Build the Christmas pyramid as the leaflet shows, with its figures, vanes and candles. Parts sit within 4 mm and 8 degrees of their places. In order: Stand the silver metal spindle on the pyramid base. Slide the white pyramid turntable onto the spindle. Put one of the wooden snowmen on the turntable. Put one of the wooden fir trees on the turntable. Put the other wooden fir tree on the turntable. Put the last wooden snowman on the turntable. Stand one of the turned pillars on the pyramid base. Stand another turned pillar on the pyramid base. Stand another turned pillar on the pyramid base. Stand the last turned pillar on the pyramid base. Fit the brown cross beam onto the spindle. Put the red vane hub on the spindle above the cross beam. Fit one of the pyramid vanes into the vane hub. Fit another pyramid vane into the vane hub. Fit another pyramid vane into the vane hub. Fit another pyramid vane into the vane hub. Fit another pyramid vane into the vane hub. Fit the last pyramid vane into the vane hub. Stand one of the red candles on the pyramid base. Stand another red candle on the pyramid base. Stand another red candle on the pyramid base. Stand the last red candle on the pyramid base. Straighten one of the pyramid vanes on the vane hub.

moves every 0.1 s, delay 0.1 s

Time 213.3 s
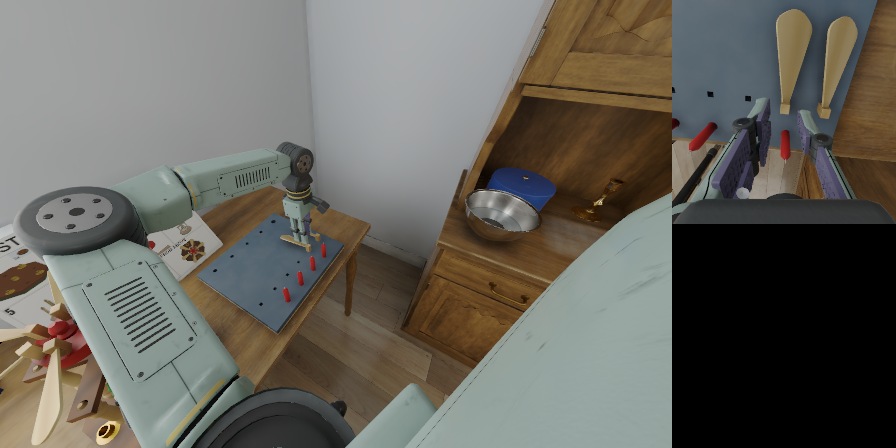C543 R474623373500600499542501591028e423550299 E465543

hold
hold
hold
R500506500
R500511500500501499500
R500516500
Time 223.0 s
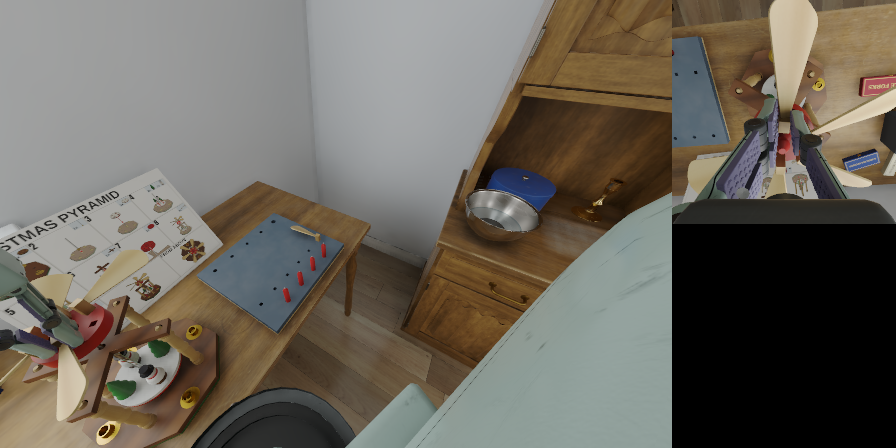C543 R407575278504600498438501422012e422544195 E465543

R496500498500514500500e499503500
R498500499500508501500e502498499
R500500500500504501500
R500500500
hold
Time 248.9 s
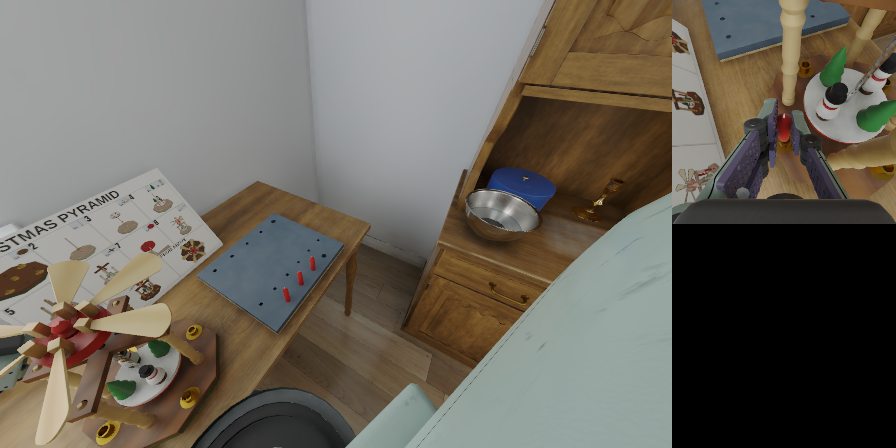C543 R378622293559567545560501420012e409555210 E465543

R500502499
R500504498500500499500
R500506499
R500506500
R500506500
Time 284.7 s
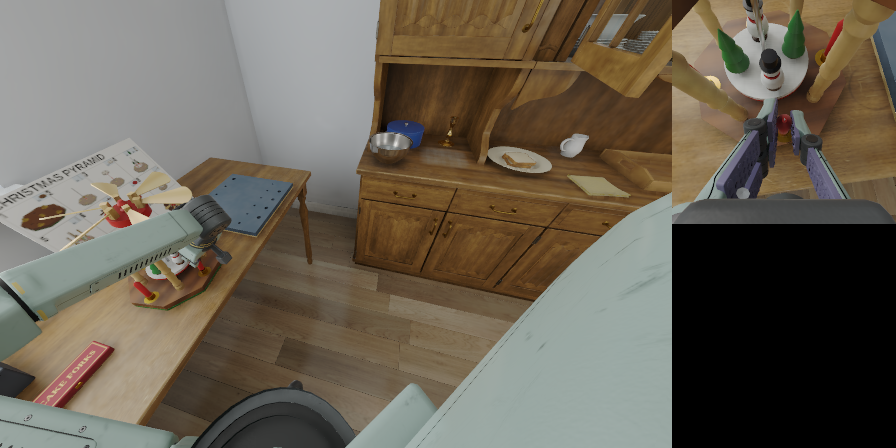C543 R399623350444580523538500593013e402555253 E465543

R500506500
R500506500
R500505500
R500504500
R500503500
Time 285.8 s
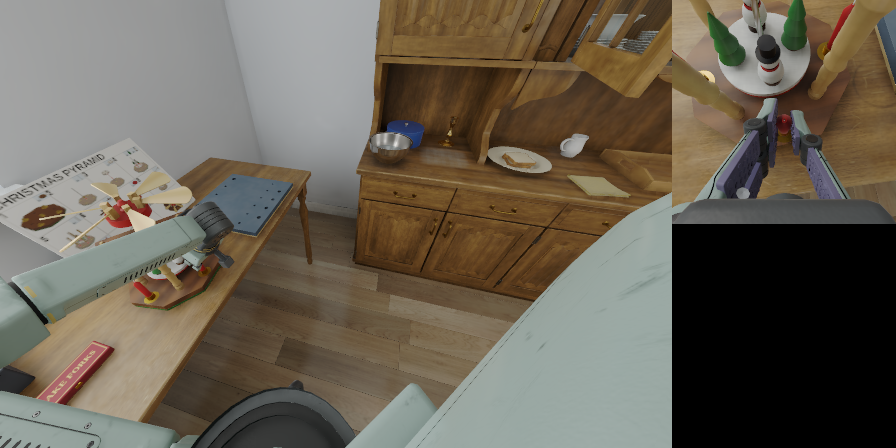C543 R399627350444580523538500593013e402557254 E465543

hold
hold
hold
R503497499
R506491497
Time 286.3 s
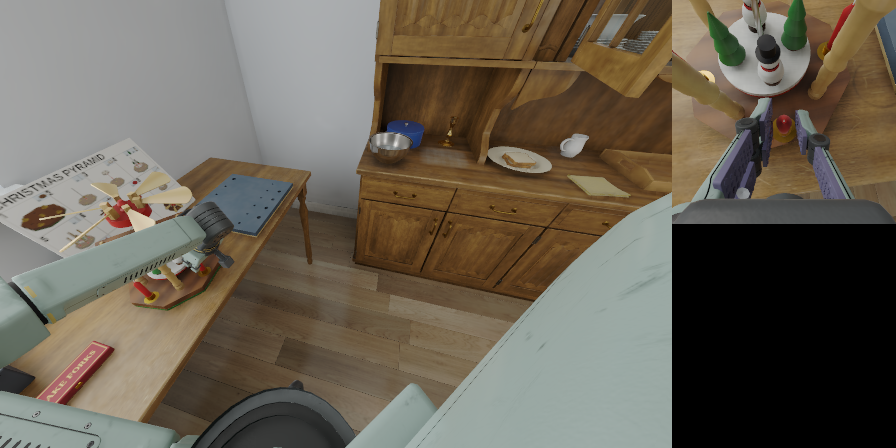C543 R399627350444580523538500593024e402557254 E465543

R510485495
R513480493
R514476487500498499500
R514469476499495496500e502489482
R513465468498492494500e498501477
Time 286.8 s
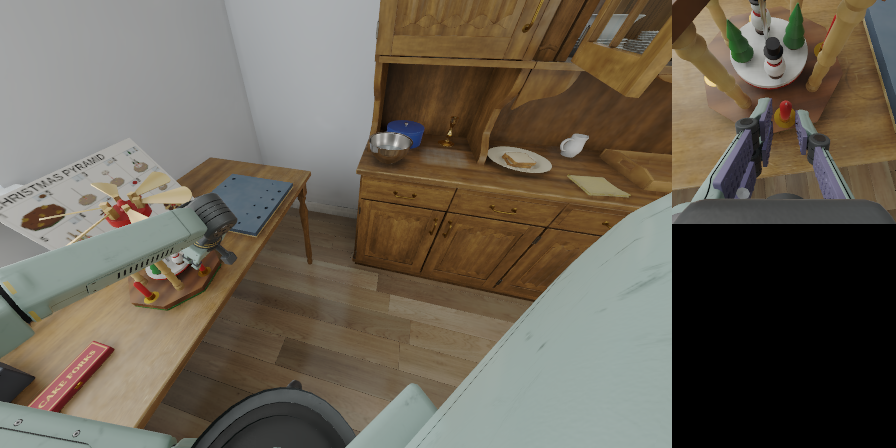C543 R405618346444580523537499593024e403551251 E465543

R510463464497488492500e499501477
R506465466497486490496
R504464468497485489500
R501463471498485489500
R498464476498485489500
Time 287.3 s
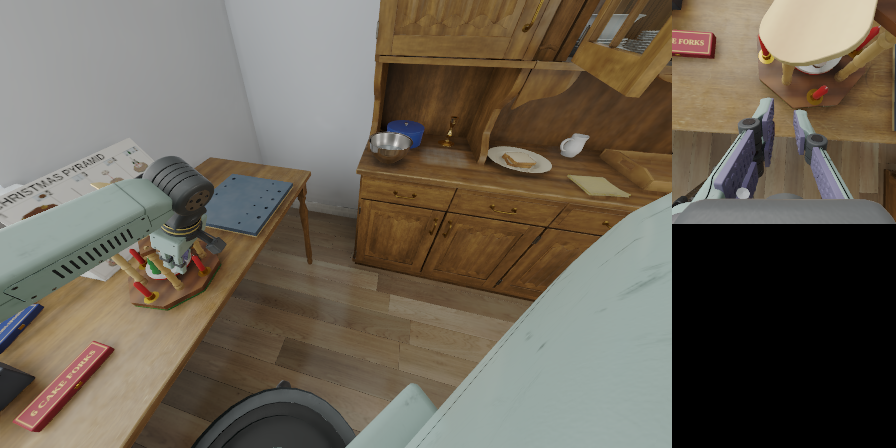C543 R410599329454588509517499599020e404548239 E465543

R494462481499484489500
R490462485500484489500
R485463492500484489500
R478466500501485489500
R471470509502485489500
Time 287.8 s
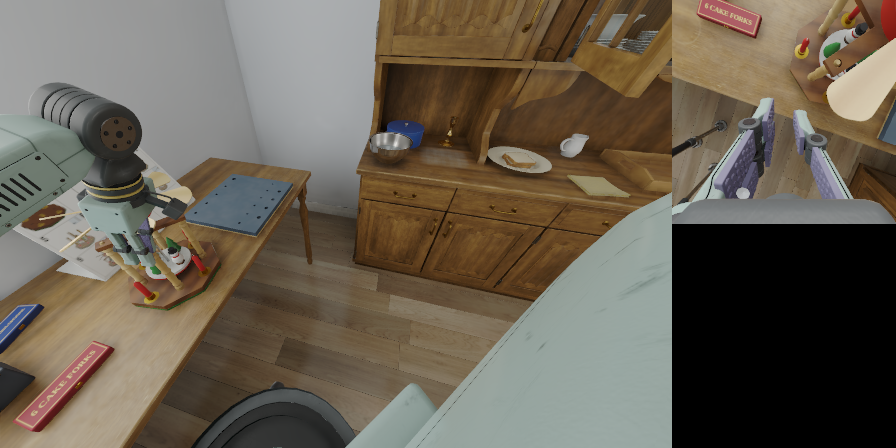C543 R406580319471596498489498599020e407542234 E465543

R466477515503485490500
R462485520503486491500
R458490522503486491500
R457491519503488493500
R461489512503491496500
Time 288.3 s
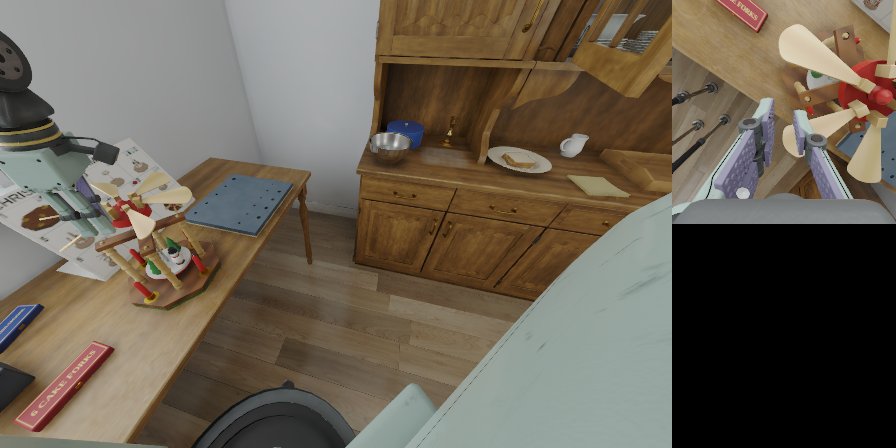C543 R387568327492600498462499592020e407541246 E465543

R470487506502495498500
R482488501
R491492499
R497496499500500501500
hold
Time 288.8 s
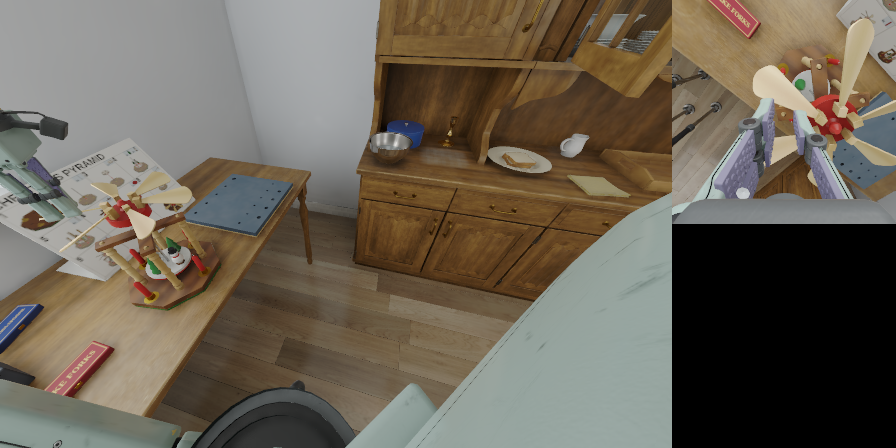C543 R374562330498600500454498589020e408539255 E465543

hold
hold
hold
B501500500
B510498500
B525495500
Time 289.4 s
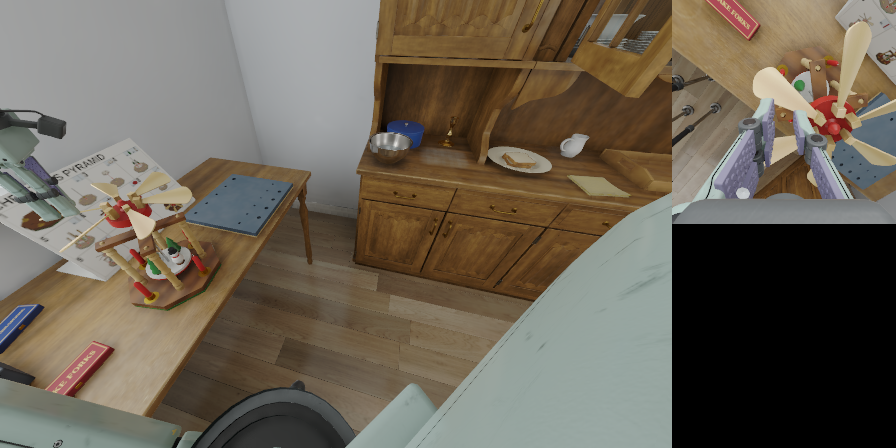C543 R374561330497600501454498589020e408539255 E465543

B538493500
B544493500
B539494500
B525496500
hold
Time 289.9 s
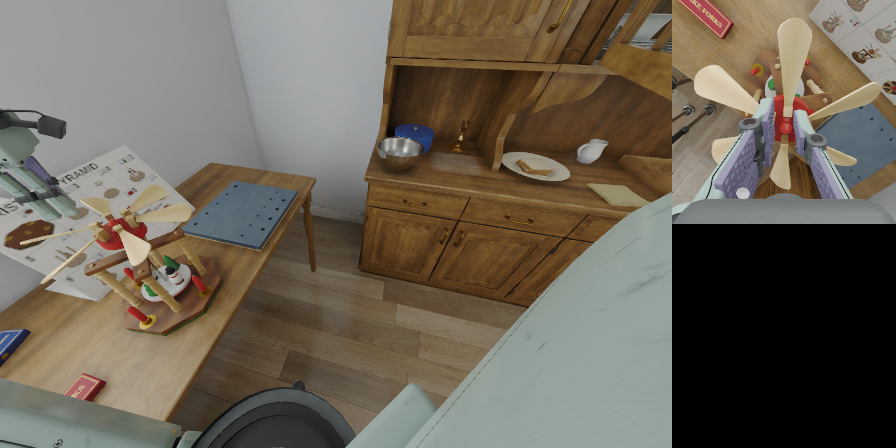C543 R374562330497600500454499589020e409539253 E465543

R501498498
hold
hold
hold
hold
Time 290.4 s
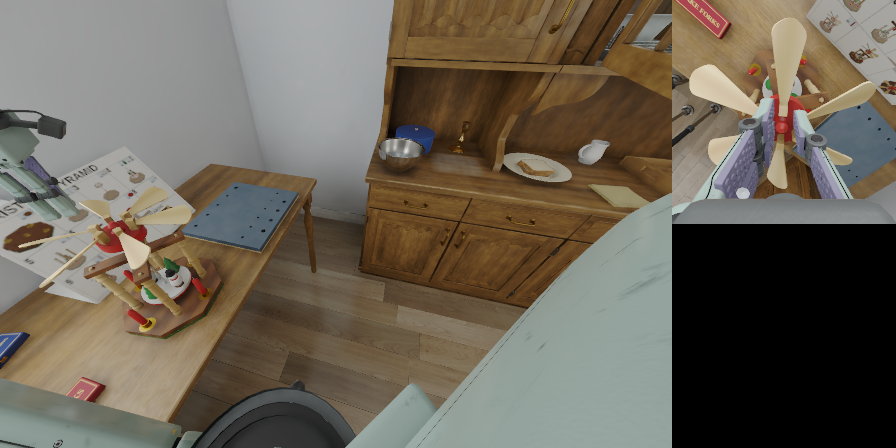C543 R374562330497600500454498589020e408539255 E465543

R500505500
R499511501
R499513500
R500509500500499500500
R500505500
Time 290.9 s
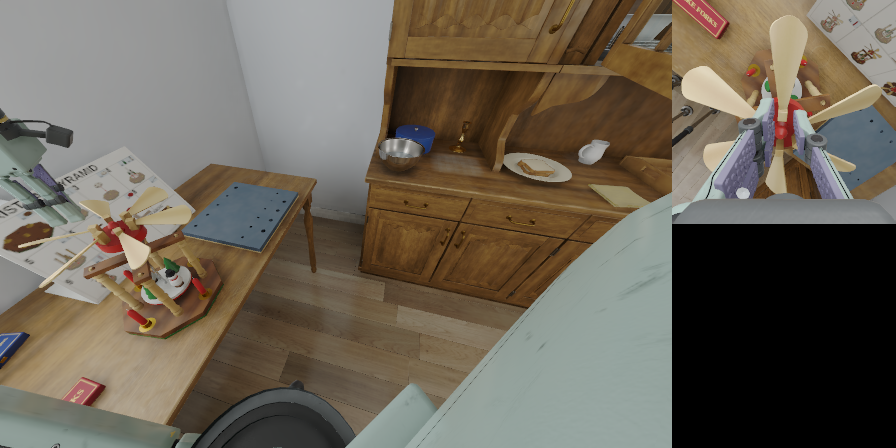C543 R373566330497600500454498589020e407541254 E465543

hold
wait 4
R500500499
hold
hold
hold
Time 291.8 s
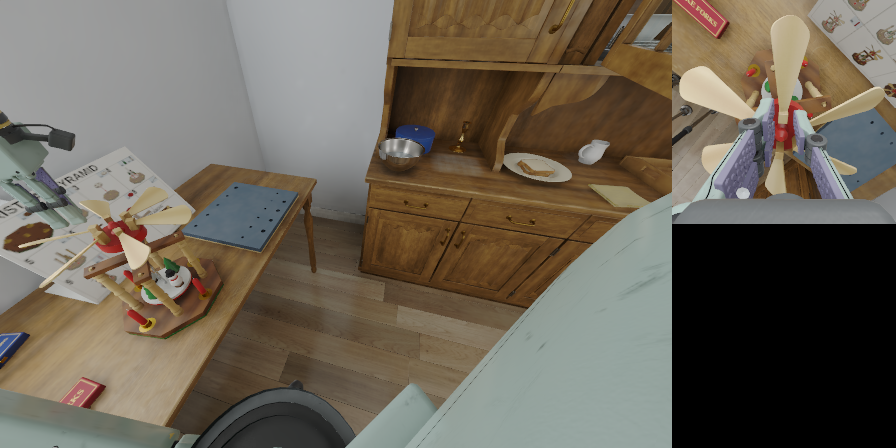C543 R373566330497600500453498588020e407541253 E465543

R500502500
R500504501
R500506501501500500500
R500506500
R500505500
R500504500
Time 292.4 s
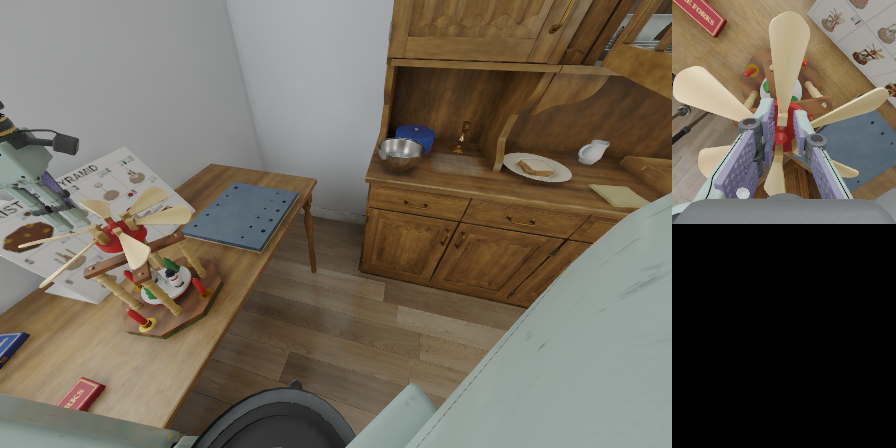C543 R373569330497600501453498588020e406543252 E465543

R500505500
R500505500
R500506500
R500506500
R499505500
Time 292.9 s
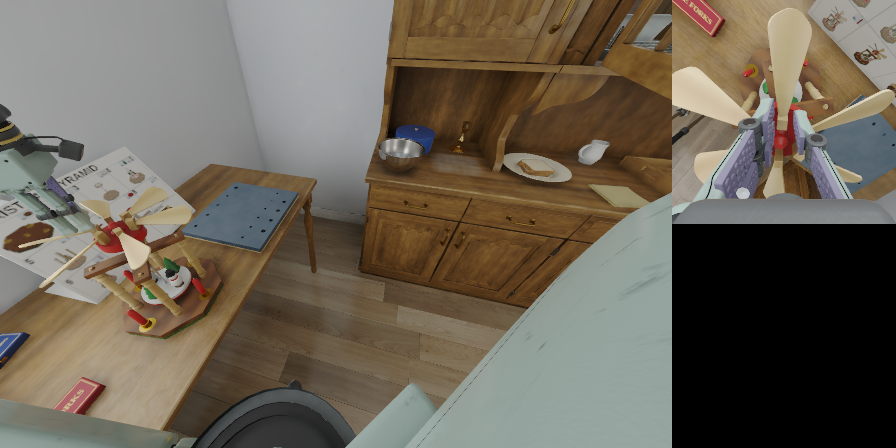C543 R373571330497600501453498588020e406544251 E465543

R500505500
R500505500
R500505500
R500505500
hold
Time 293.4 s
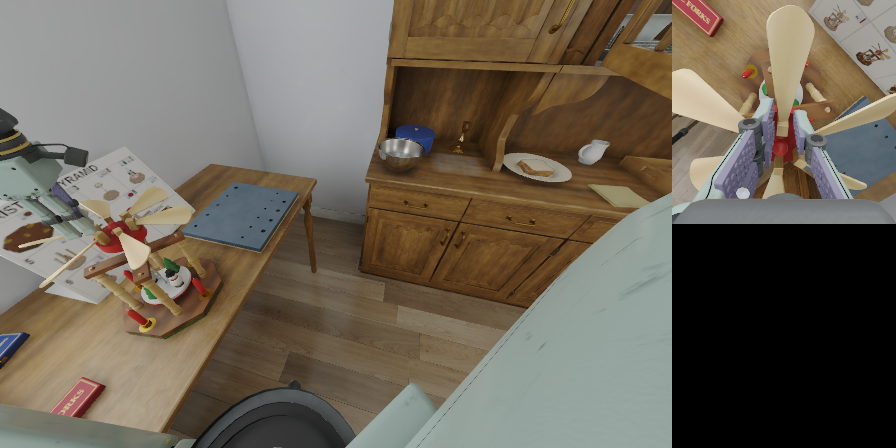C543 R373574330497600501453498588020e405545251 E465543

hold
hold
R500500499500500499490
hold
R500500499
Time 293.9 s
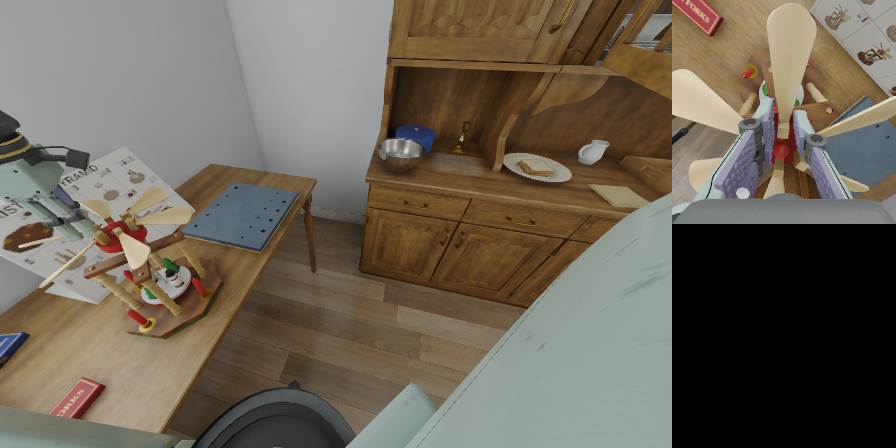C543 R373575330498600501453498588018e405546250 E465543

hold
R500500500500500499496
R499501500500500497500
R498501500500500497496
R499501500500501497500
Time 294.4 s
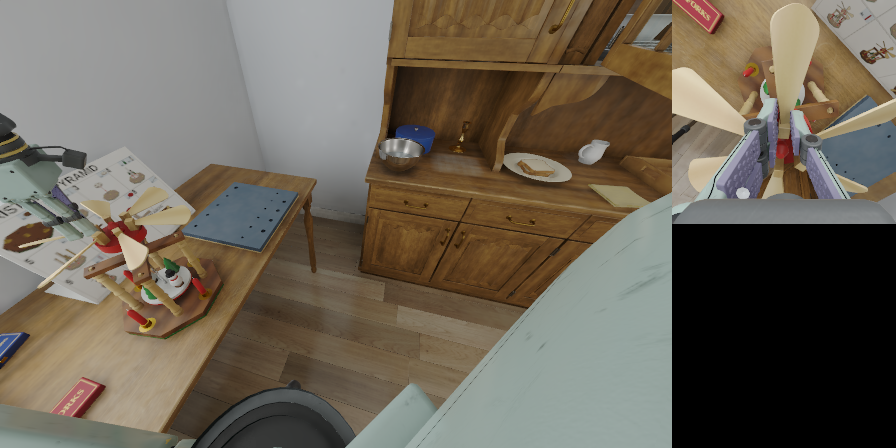C543 R373575330501600501453499588012e405546251 E465543

R499501500500501497500
R499501500500500497500
hold
R500500499500500499500
R500500500
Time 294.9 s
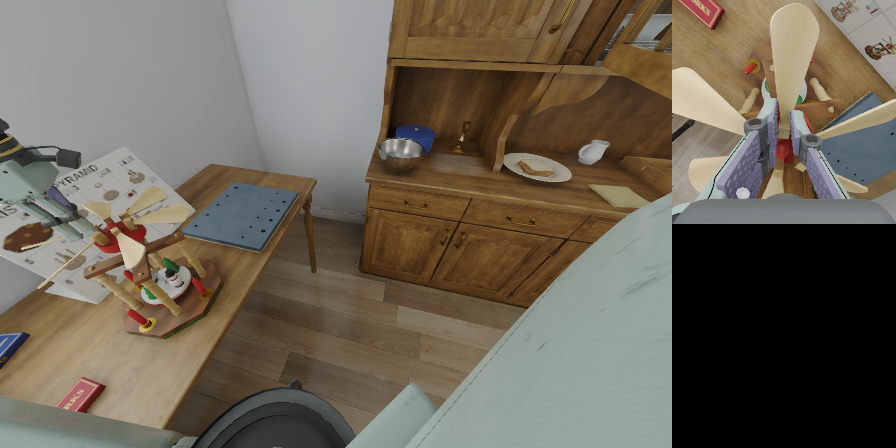C543 R373576330505600501454501589012e405547252 E465543

hold
R500500500
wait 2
R500500500500499500500
R500500499500498499500
R500500499500498499500
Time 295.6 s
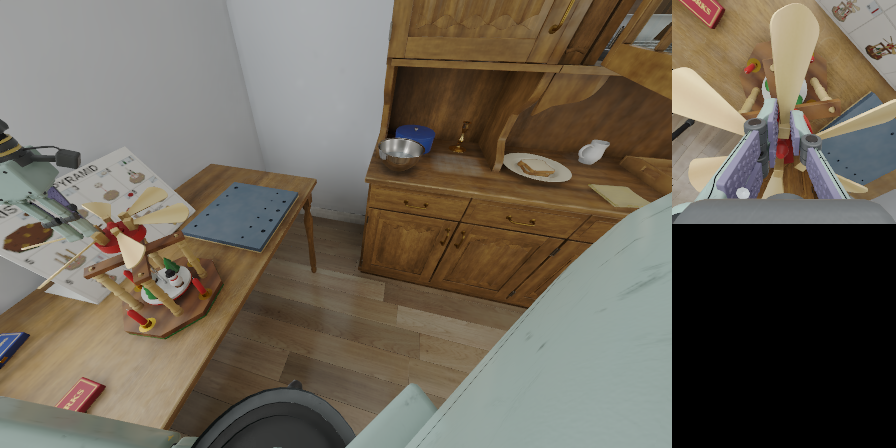C543 R373576330505600501453501588012e405547252 E465543

R500500500500499500510
R500500500500500500508
hold
hold
hold
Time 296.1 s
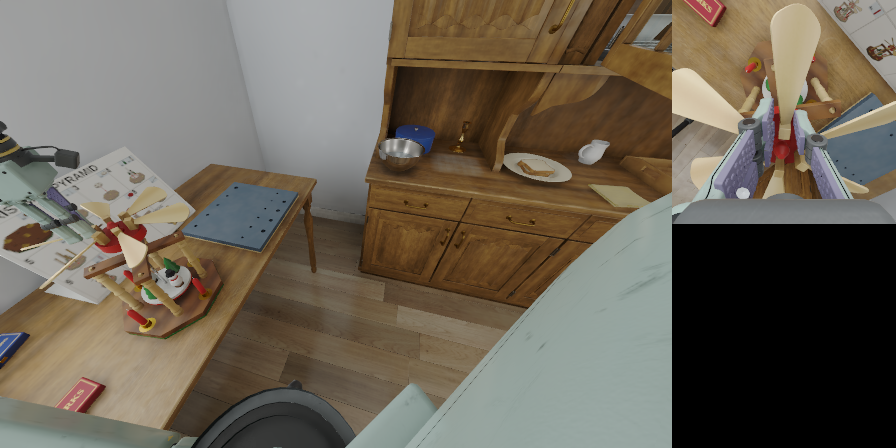C543 R373576329506600501452502588020e404548252 E465543

hold
R500494501
R499488501
R499483501
R499481499500500501500
R495480492499500504500
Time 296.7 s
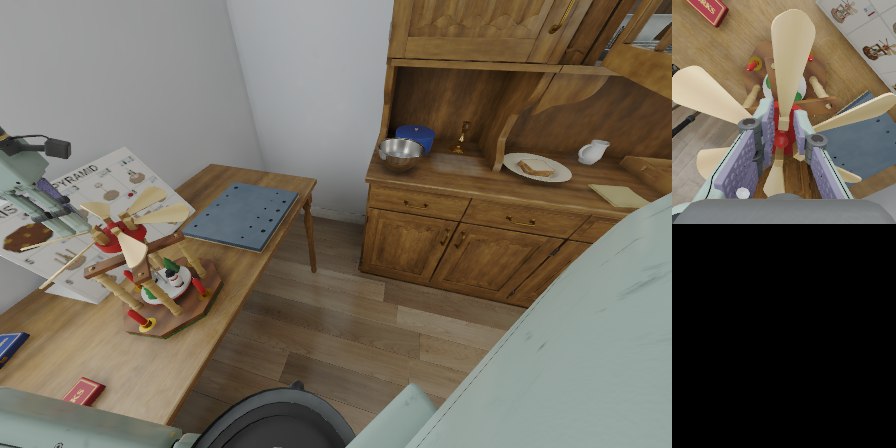C543 R372570330506600501452502588020e406545254 E465543

R489481483497500506500
R483483472496500508500
R480484467496500509540
R481486467498500507500
R485489473
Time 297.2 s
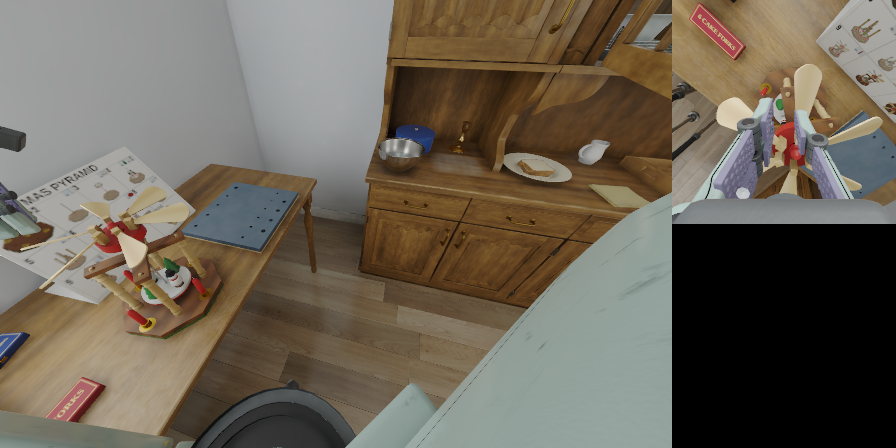C543 R365561317493600496452500588024e408539249 E465543

R490494482
R493496489
hold
R499499499
hold
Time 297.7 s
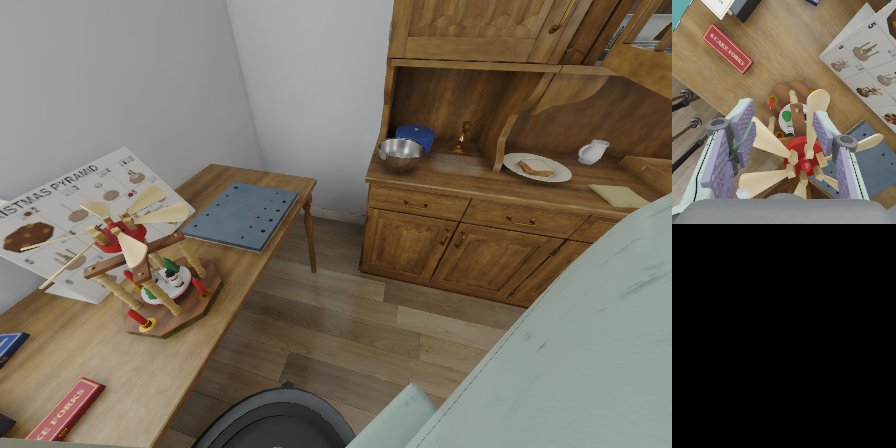C543 R361558310492600496452499588060e409537244 E465543

hold
E502500
E517499
E544498
E579496
E610494
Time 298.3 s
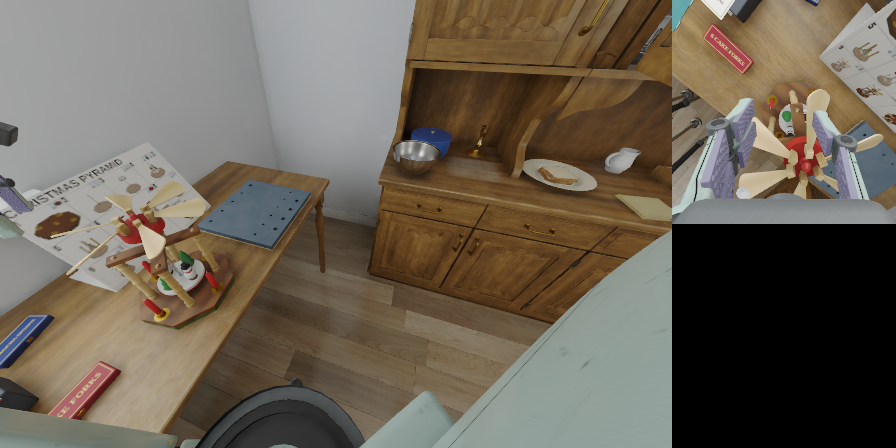C543 R369558324492600497461500592060e411537253 E471543

E631493
E639493
E632493
E610494
E578496
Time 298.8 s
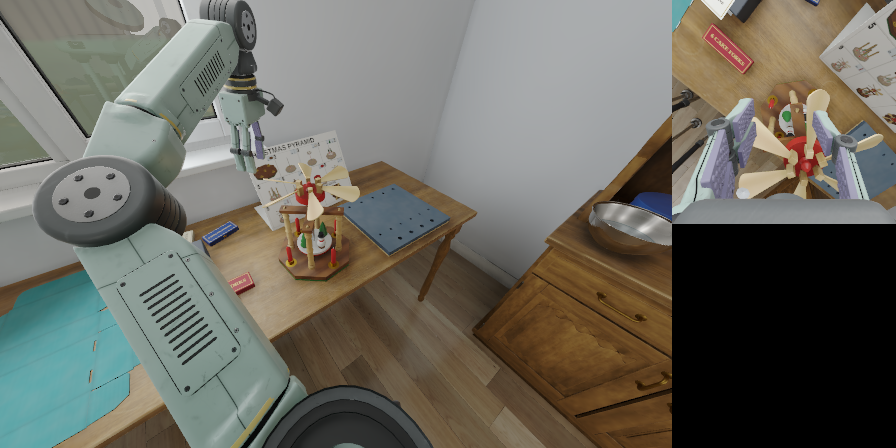C541 R457559384492600503527500596060e445538303 E510541

hold
hold
hold
hold
hold
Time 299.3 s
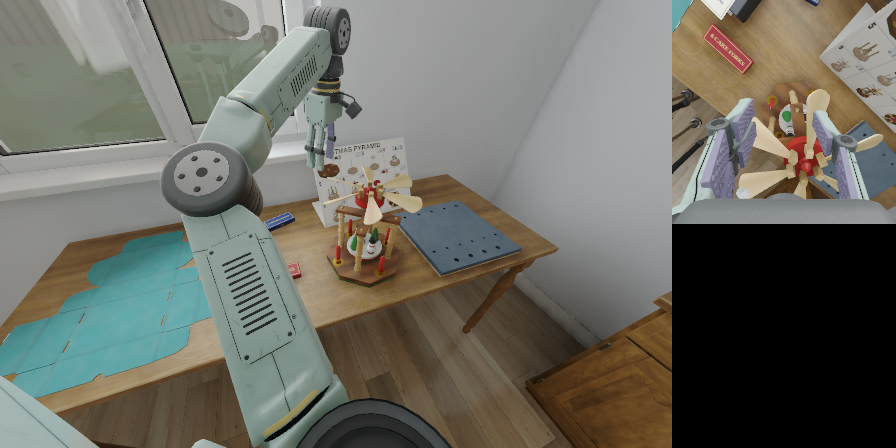C540 R490559389493600504547500588060e461538313 E522540

hold
hold
hold
hold
hold
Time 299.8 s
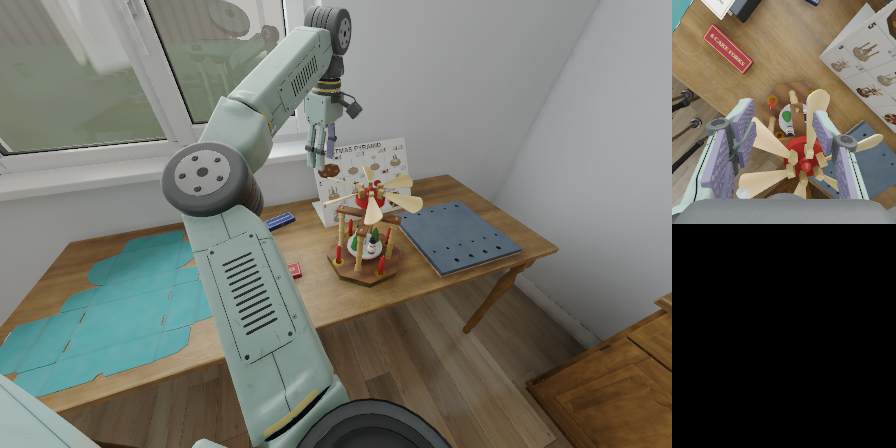C540 R490559389493600504547500588060e461538313 E522540

hold
hold
hold
hold
hold
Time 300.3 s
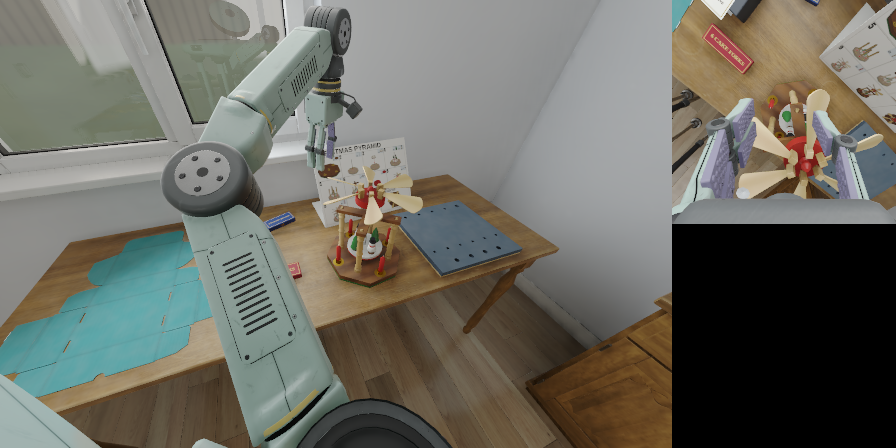C540 R490559389493600504547500588060e461538313 E522540

done
